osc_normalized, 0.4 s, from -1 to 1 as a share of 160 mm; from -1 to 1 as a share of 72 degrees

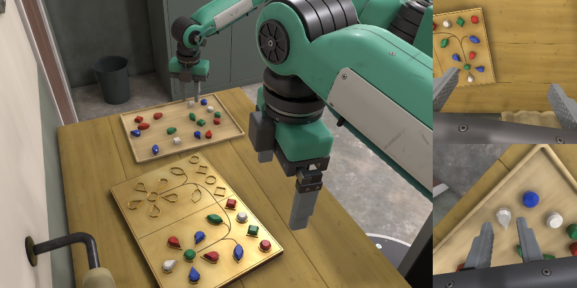R 556 -517 843, 1 0 -100, -91 42 -1, 29. L 536 127 1115, 0 0 -100, 0 100 0, 110. Camera 692 427 1465, -17 -74 -65, -97 22 0

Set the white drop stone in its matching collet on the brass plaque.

[0.008, 0.004, -0.097, 0.001, 0.002, 0.000, 0.53, 0.000, 0.000, 0.000, 0.000, 0.000, 0.000, -1.00]
